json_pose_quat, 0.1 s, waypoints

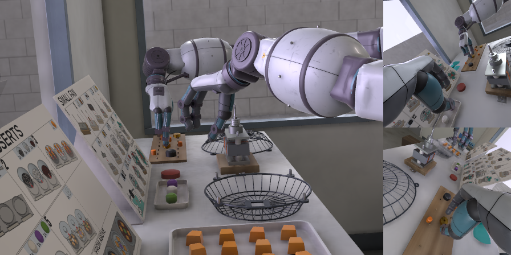R 875 -287 41, -1 -1 -100, -4 100 -1, 17, tips 22 32 153, 23 84 155, 8 54 93. L 744 97 147, 25 -24 -94, -69 64 -35, 40, tips 22 -28 153, 30 -88 154, 6 -88 154. Base. Camera 707 1263 386, 5 -98 -20, -100 -4 -5
{"right": {"position": [0.875, -0.287, 0.041], "rotation": [0.003, 0.021, -1.000, 0.004], "gripper": 0.017, "thumb": [0.022, 0.032, 0.153], "index": [0.023, 0.084, 0.155], "middle": [0.008, 0.054, 0.093]}, "left": {"position": [0.744, 0.097, 0.147], "rotation": [0.069, -0.392, 0.903, -0.161], "gripper": 0.040, "thumb": [0.022, -0.028, 0.153], "index": [0.030, -0.088, 0.154], "middle": [0.006, -0.088, 0.154]}, "base": [0.000, 0.000, 0.000]}

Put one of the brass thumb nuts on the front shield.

{"right": {"position": [0.875, -0.287, 0.031], "rotation": [0.004, 0.019, -1.000, 0.004], "thumb": [0.022, 0.031, 0.154], "index": [0.022, 0.085, 0.155], "middle": [0.008, 0.054, 0.092]}, "left": {"rotation": [0.069, -0.396, 0.902, -0.159]}}
